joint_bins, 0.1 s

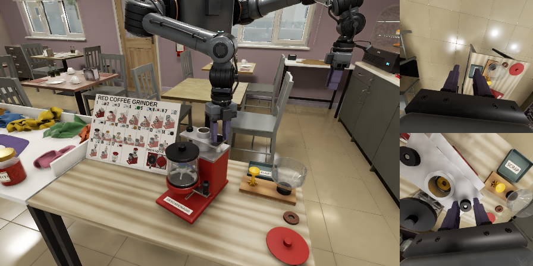R joints 84 32 -101 77 -74 -3 141, 561 -225 990, 3 0 -100, 11 99 0, 33. L joints 107 23 -122 65 -74 25 -3, 619 241 1129, 0 0 -100, 71 -71 0, 34. Torso joints 544. Base. Camera 1095 -589 1344, -78 42 -47, 47 88 1

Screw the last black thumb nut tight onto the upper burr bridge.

131 128 123 129 132 132 89 90 128 128 128 128 128 128 128 91 129 128 128 128
